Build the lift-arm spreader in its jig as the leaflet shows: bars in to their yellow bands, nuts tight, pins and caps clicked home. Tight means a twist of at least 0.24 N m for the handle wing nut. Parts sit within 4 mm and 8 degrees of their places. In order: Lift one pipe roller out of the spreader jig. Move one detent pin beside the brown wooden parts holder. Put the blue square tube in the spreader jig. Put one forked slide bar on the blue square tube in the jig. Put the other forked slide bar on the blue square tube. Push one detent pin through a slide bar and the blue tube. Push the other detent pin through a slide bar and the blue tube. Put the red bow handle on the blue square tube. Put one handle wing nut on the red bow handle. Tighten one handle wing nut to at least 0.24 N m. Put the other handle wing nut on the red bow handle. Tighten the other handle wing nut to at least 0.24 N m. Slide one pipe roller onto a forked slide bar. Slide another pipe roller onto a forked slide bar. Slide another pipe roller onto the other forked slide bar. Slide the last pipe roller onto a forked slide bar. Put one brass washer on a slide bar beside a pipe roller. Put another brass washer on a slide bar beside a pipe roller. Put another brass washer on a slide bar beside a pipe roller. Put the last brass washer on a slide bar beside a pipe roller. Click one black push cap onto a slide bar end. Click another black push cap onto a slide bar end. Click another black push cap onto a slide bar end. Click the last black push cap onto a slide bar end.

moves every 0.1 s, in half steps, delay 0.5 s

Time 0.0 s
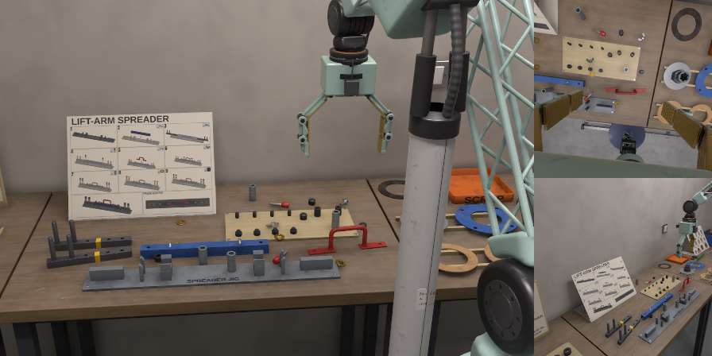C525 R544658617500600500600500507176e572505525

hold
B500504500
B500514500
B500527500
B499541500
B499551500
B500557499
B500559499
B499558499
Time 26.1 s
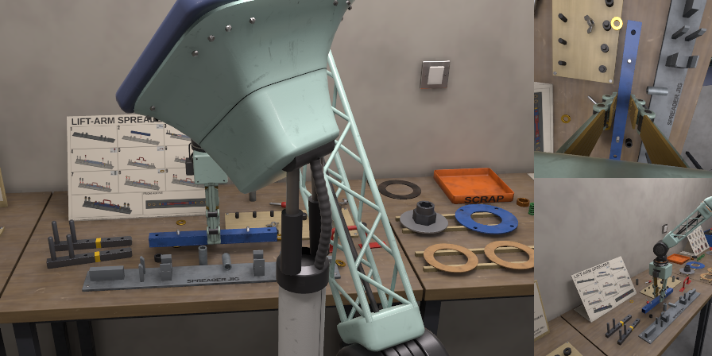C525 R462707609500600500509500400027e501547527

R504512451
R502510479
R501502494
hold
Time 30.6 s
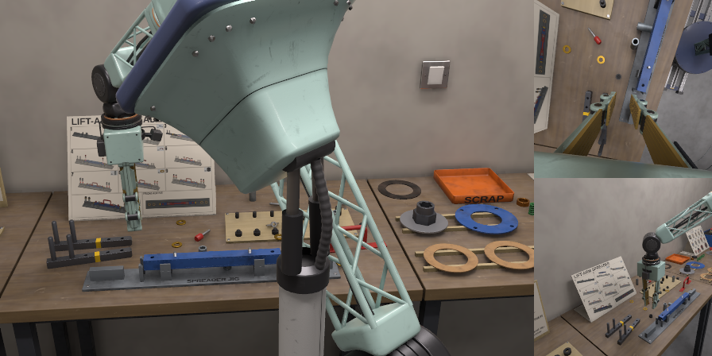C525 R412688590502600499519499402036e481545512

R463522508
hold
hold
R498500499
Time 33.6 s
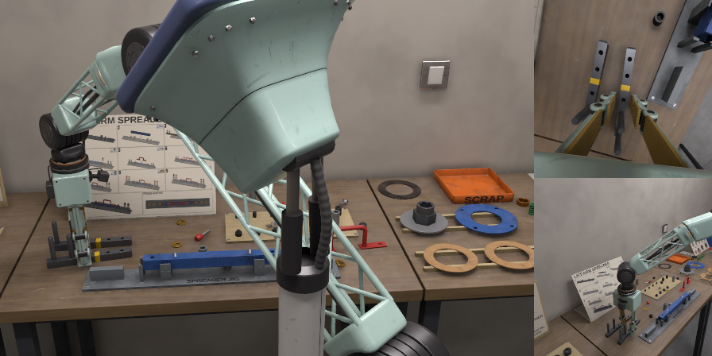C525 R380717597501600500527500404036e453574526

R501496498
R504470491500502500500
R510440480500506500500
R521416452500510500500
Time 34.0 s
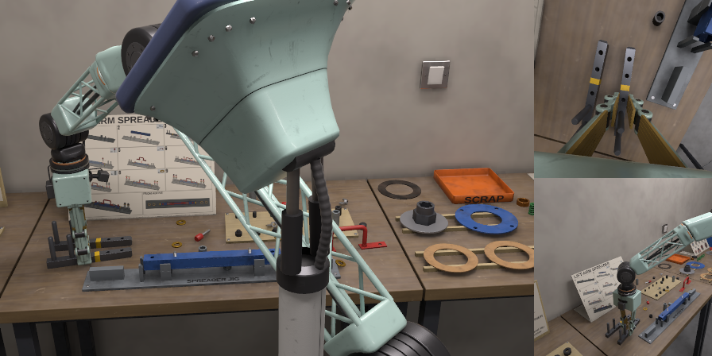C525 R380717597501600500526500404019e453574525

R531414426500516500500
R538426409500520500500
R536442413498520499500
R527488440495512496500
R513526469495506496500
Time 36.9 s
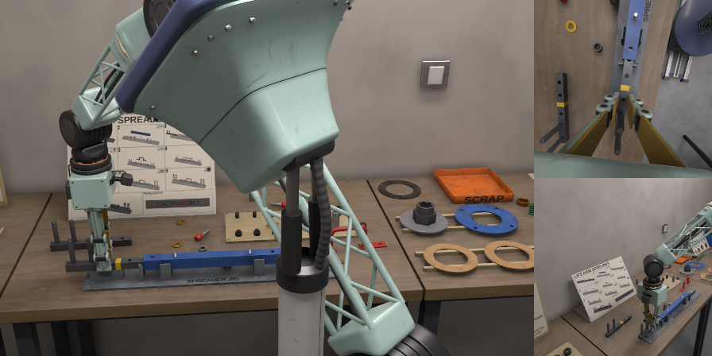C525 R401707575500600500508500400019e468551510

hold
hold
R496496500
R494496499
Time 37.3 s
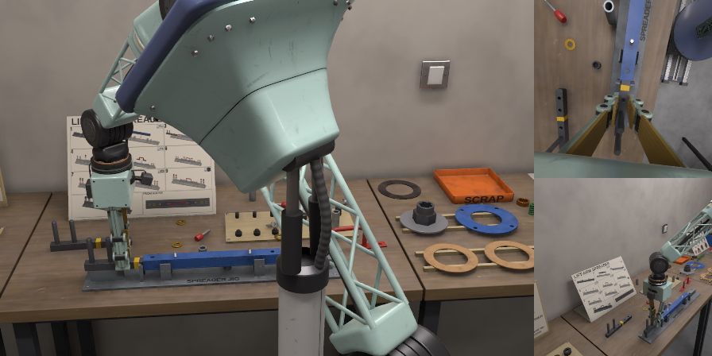C525 R411707576500600500508500400019e474548510

hold
hold
hold
hold
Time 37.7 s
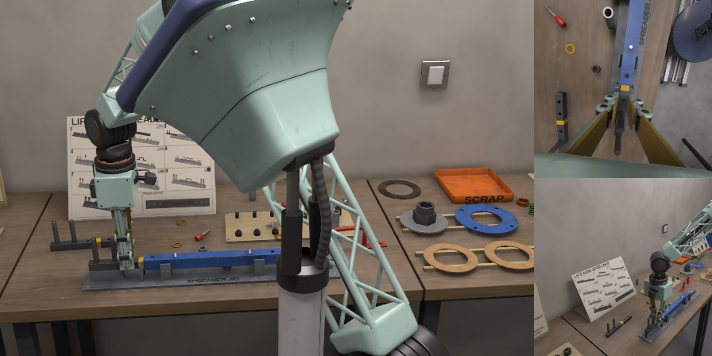C525 R413708576501600500508500400019e475547510

hold
hold
R501496503
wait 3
R500500500500498500512
hold
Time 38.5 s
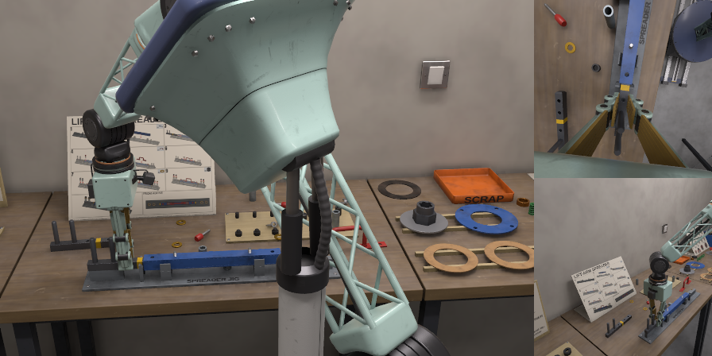C525 R412708576501600500508500400019e474548510

hold
hold
hold
hold
hold
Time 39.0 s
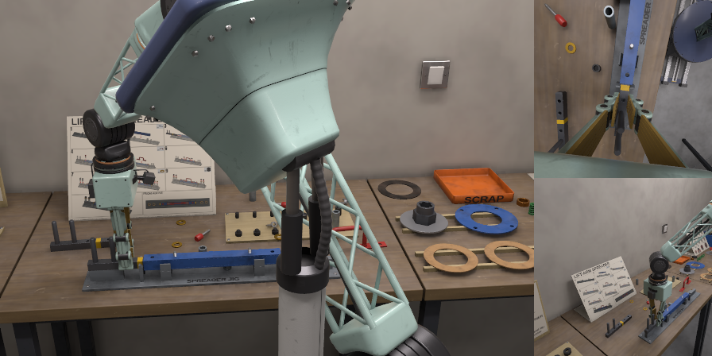C525 R412708576501600500508500400019e474548510

hold
R500500500500500500468
hold
hold
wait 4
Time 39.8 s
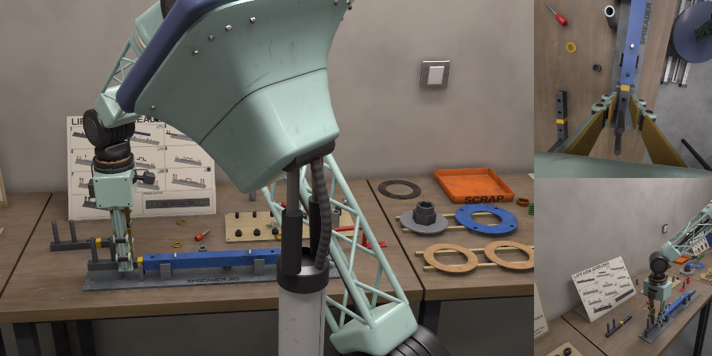C525 R412708576501600500509500400031e474548510

R504500500
hold
R504500500
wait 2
R502500501
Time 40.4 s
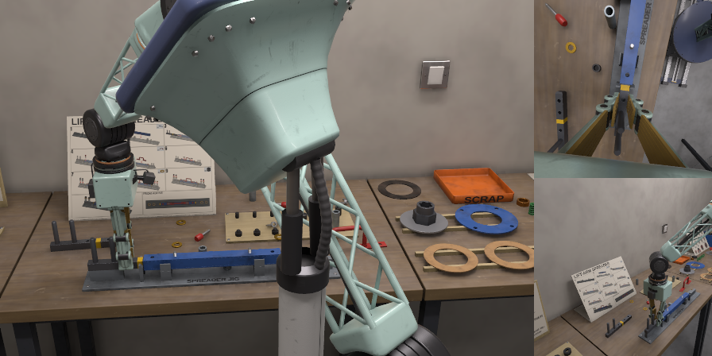C525 R412708576501600500509500400019e474548510

R504500500
hold
hold
hold
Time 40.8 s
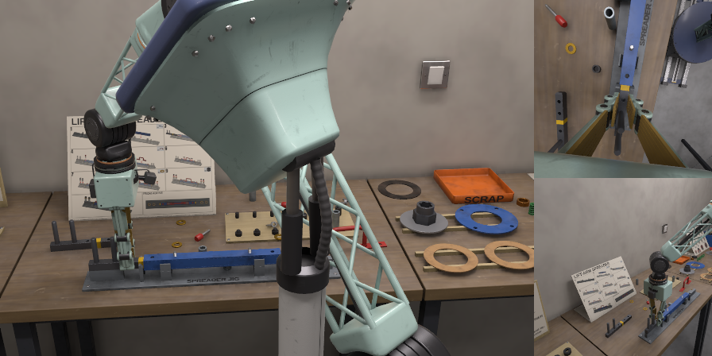C525 R413708576501600500509500400019e474548510

R500500500500500500512
hold
hold
hold
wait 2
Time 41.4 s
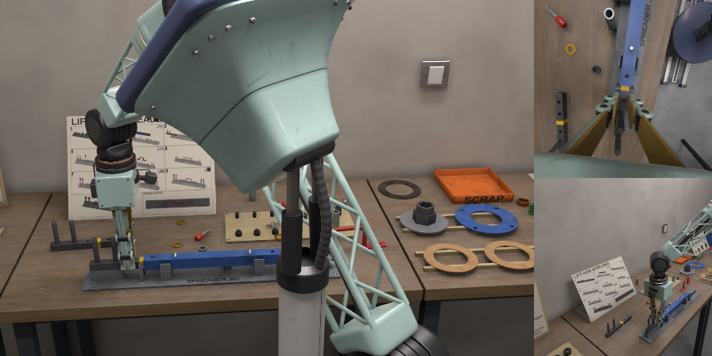C525 R413708576501600500509500400019e475547510

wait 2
R500468500500500500505
R500432500
R500398500
R499388502
R495384506
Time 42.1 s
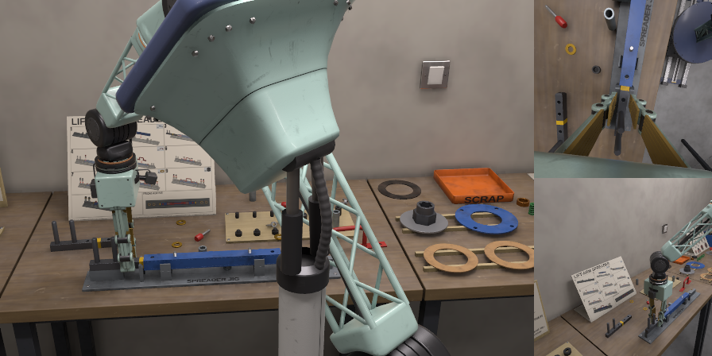C525 R413708576501600500509500400031e475548510

R483390516
R458432544498498499500
R433476570
R419520583498496499500
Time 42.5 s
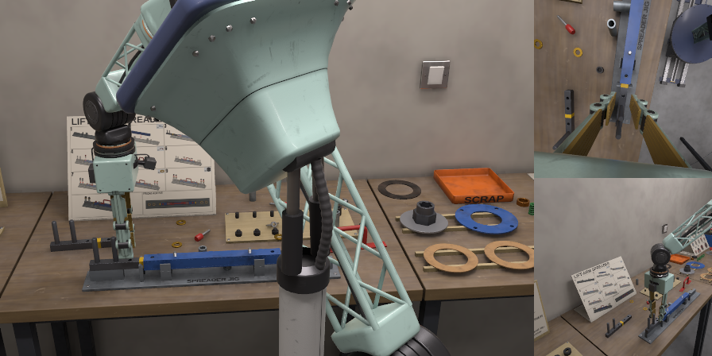C525 R413695576501600500509500400036e479543506

R419542583
R421552584502496501500
R419554583
R422554578503496504500
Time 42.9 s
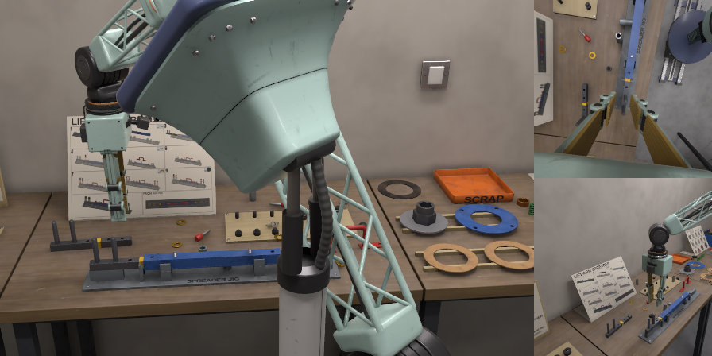C525 R409673580500600501509501400036e482539502

R428554574
R445554558
R463548540505498504500
R482530518
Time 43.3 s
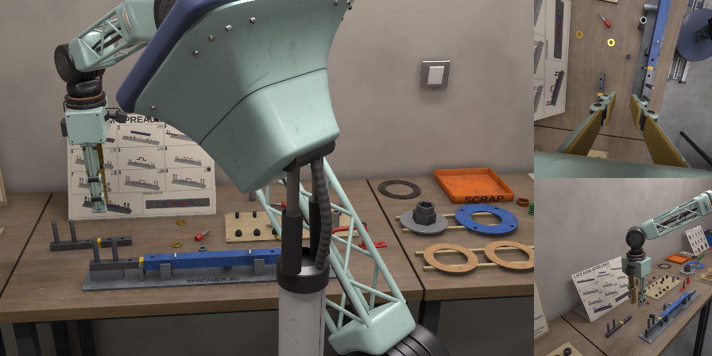C525 R393679597502600499512498401036e468556517

hold
hold
hold
hold
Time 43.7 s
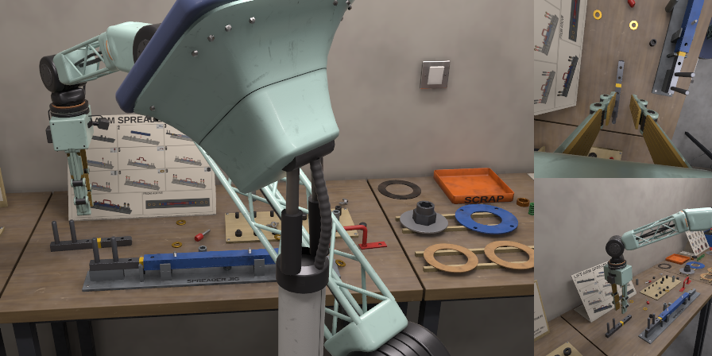C525 R379690612502600498514498401036e456576530

hold
R500502500
hold
hold
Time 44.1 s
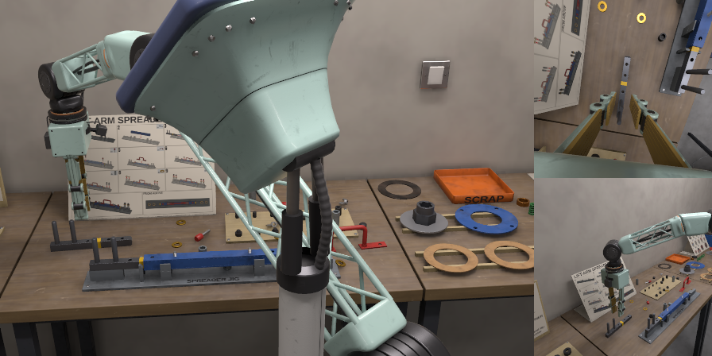C525 R377693615501600499514499401036e455578532

hold
R497526501
R497552501
R497568501
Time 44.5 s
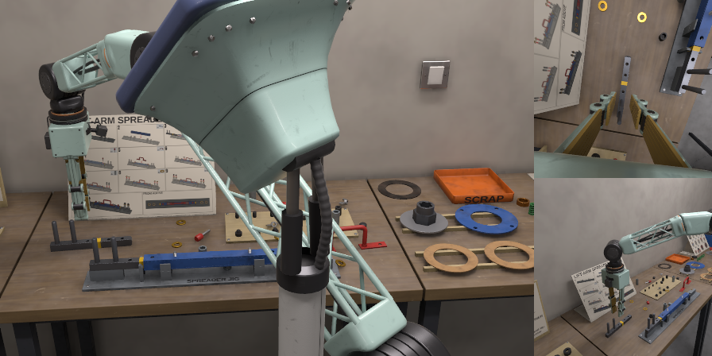C525 R377693614500600500514500401036e455578532

R498562499
R498556499
R500558500
R500550500
R500540500
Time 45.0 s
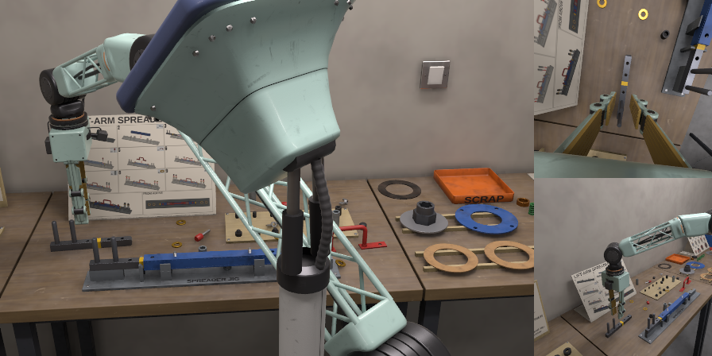C525 R376699615500600500514500401036e454580533

R501524498
R500510500
hold
hold
